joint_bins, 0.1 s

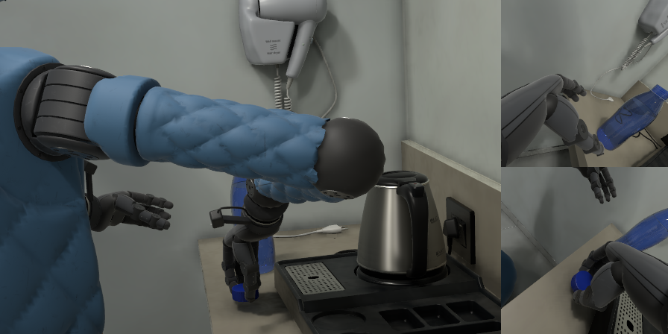R joints 71 67 -91 126 66 -39 2, 398 -200 36, 0 1 -100, 50 87 0, 34, tips 16 22 123, 26 72 125, 6 74 124, -14 67 121. L joints 41 31 -81 131 -32 -86 153, 451 30 122, 63 -68 -37, -73 -68 0, 91, tips 17 7 123, 28 -100 124, 6 -100 125, -17 -100 121. Torso joints 334. Camera -579 -1041 483, 76 63 -19, 63 -78 -7

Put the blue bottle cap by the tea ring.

126 126 127 126 126 130 128 52 128 128 128 128 128 128 128 128 128 128 128 128 128 128 128 128 128 128 128 242 128 128 128 128 128 128 128 128 128 128 128 128 128
